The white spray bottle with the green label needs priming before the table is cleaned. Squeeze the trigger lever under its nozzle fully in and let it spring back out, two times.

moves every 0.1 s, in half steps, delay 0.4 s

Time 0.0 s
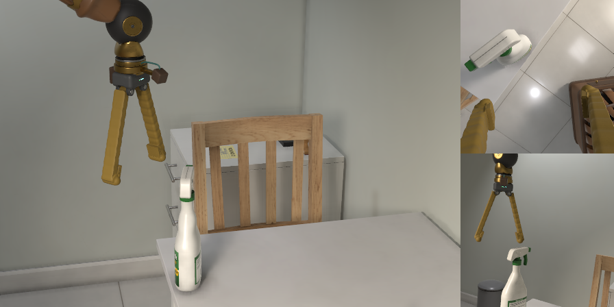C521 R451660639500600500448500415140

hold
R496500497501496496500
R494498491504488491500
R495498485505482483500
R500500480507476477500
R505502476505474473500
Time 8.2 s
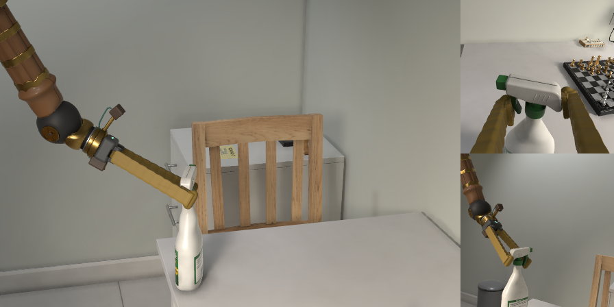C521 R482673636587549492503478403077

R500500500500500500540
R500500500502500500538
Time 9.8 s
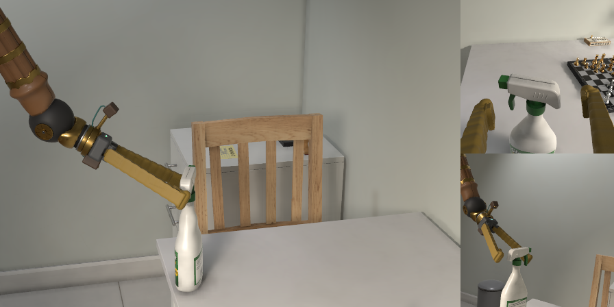C521 R478670636586550499508483402140

R452468486511486504500
R463474491507490504500
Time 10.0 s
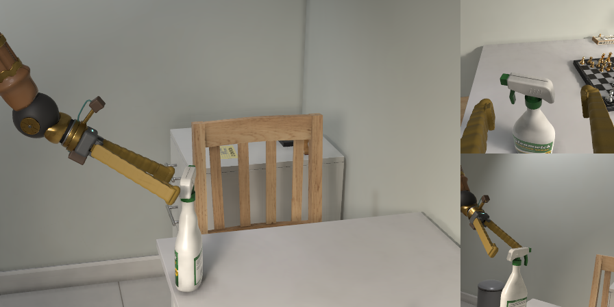C521 R471666634585551508516488402140

R475484493504492503500
R486492497502496502500
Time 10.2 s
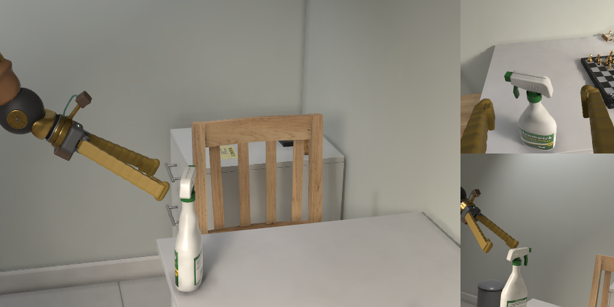C521 R464661632583553516522494403140

R496498499
hold
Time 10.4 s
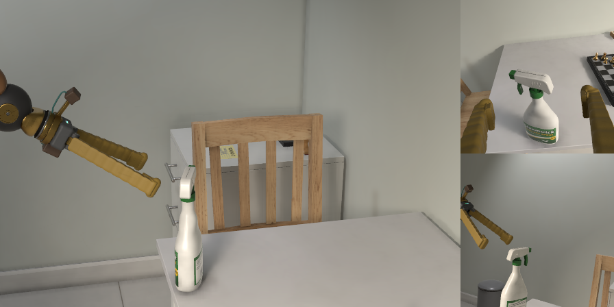C521 R459658630582553522527498404140

hold
hold
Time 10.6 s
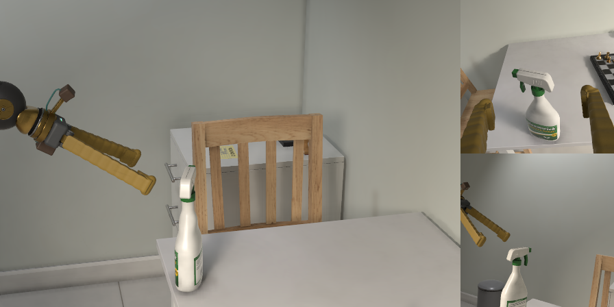C521 R457657629581553525530500404140

hold
hold
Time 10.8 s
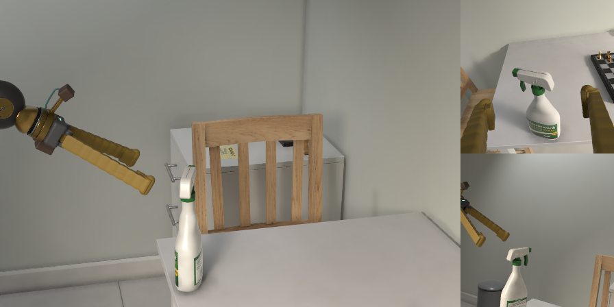C521 R457657630581554525529500404140

hold
hold
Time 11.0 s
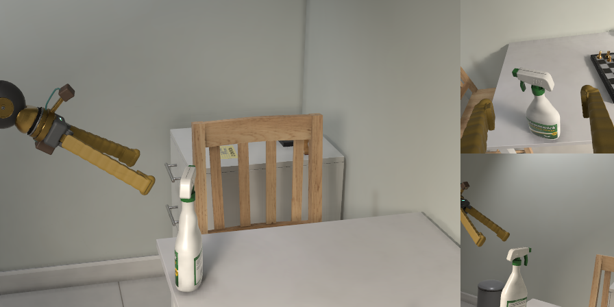C521 R457657630581554525529500404140

hold
hold
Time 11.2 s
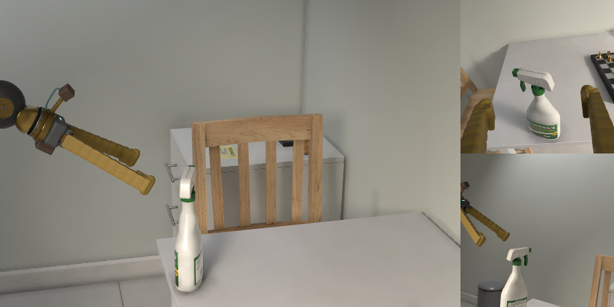C521 R457657630581554525529500404140

hold
hold
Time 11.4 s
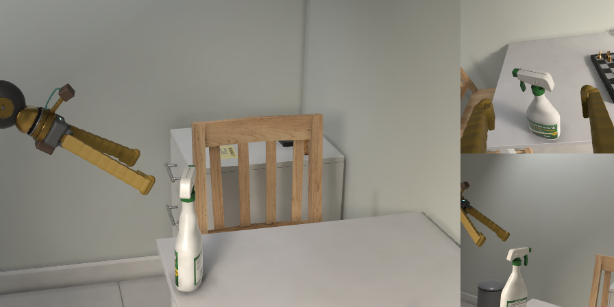C521 R457657630581554525529500404140

hold
hold
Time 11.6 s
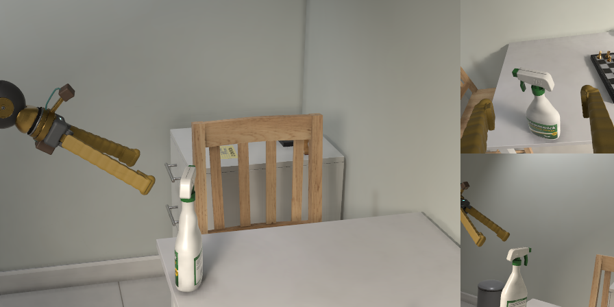C521 R457657630581554525529500404140

done
